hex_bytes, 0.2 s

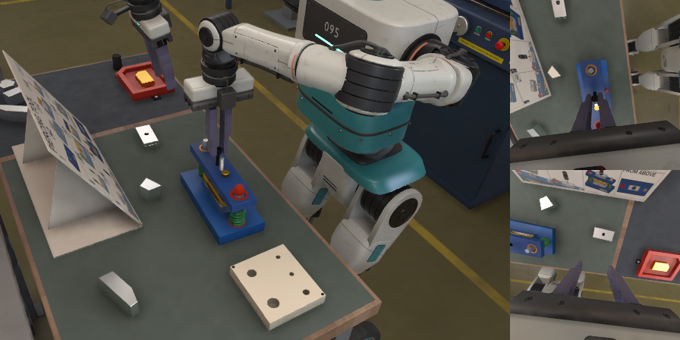R -177 599 1057, 18 98 11, -52 0 86, 61. L -36 633 835, 1 100 1, 88 -1 47, 15. Base. Camera 1634, 4 64 77, 100 -7 0

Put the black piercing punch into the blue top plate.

8008008008008008008688007FC8DC7FB8097FFFFD800800800
